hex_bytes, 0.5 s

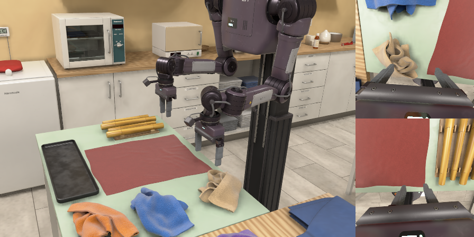R -42 540 1406, 0 100 0, -50 0 87, 45. L 117 561 1058, 0 100 0, -50 0 87, 110. Base. Camera 1482, 1 38 93, 100 -2 0

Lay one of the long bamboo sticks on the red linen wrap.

801800800800800800965801800800800800800000B4C8BF73E
